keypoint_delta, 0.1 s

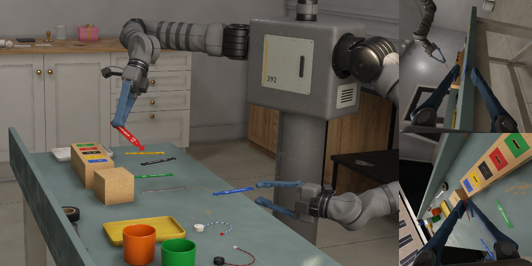R -213 433 1767, -23 77 -59, 7 62 78, 1. L 193 596 1688, -86 0 50, 0 100 0, 30. Camera 598, 1 25 97, 100 -3 0

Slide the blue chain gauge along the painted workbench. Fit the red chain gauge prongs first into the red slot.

R492483508471505518466496513 L500500500
